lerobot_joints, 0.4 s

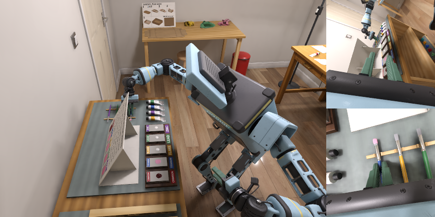R joints 131 93 -98 98 -67 71 -60, 458 -501 28, 23 41 -88, 87 -49 0, 8. L joints 70 72 -24 114 -29 71 -149, 416 231 192, -13 -97 -21, -12 22 -97, 28. Torso joints 258. Base. Camera 887 565 972, -42 -65 -63, -83 55 -1
{"right_j1.pos": 130.8, "right_j2.pos": 92.9, "right_j3.pos": -98.3, "right_j4.pos": 98.4, "right_j5.pos": -66.8, "right_j6.pos": 71.2, "right_j7.pos": -59.7, "right_grip.pos": 7, "left_j1.pos": 70.0, "left_j2.pos": 71.5, "left_j3.pos": -23.8, "left_j4.pos": 114.3, "left_j5.pos": -28.9, "left_j6.pos": 71.1, "left_j7.pos": -149.2, "left_grip.pos": 26, "t1.pos": 258.3, "forward.pos": 0.0, "left.pos": 0.0, "turn_left.pos": 0.0}

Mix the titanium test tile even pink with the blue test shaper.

{"right_j1.pos": 130.6, "right_j2.pos": 92.9, "right_j3.pos": -98.4, "right_j4.pos": 98.5, "right_j5.pos": -66.9, "right_j6.pos": 70.9, "right_j7.pos": -59.8, "right_grip.pos": 5, "left_j1.pos": 69.9, "left_j2.pos": 71.5, "left_j3.pos": -23.8, "left_j4.pos": 114.3, "left_j5.pos": -28.9, "left_j6.pos": 71.1, "left_j7.pos": -149.2, "left_grip.pos": 26, "t1.pos": 258.3, "forward.pos": 0.0, "left.pos": 0.0, "turn_left.pos": 0.0}
